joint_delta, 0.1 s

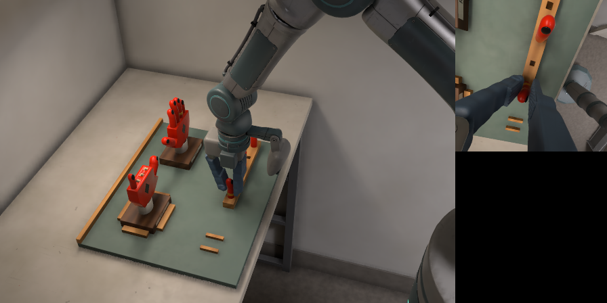R joints 13 53 98 0 30 -109, 585 -124 57, -1 0 -100, -99 -12 1, 15. Torso joints 294. Camera 213 618 902, 35 -66 -66, -90 -44 -3

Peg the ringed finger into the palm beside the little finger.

R500494502500503500485
